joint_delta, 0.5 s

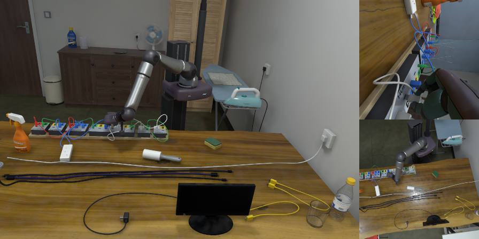R joints 75 70 8 77 102 -70 -97, 60 -534 838, -68 31 -66, -44 -90 3, 4, tips 15 33 125, 16 60 125, 7 45 63, -10 43 56, -22 42 51. Torso joints 734. Base. Camera 1583 -970 1647, -77 47 -43, 49 87 7

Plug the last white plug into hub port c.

R498508498497498500506496t501510498i502491497m500500500r500500500l500500500 B500500500
